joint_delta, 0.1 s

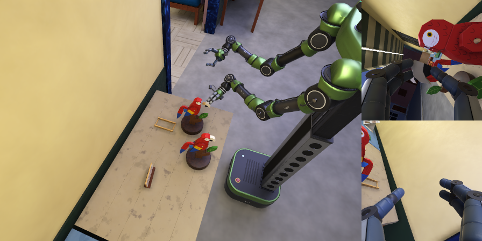R joints 25 25 76 -116 101 133, 687 -247 379, 64 76 10, 36 -41 84, 63, tips 0 -41 145, 12 40 147, -12 39 146. L joints -42 25 61 -56 -97 117, 574 74 290, 33 94 10, 29 0 -96, 28, tips 0 24 145, 12 -23 146, -12 -20 146. Torso joints 817. Base. Camera 454 991 1366, 18 -55 -82, -94 -35 2

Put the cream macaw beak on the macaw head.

R500501499500500500501t500500500i500501500m500501500 L506513479500502501485t500493498i500506499m500506499 B500500500
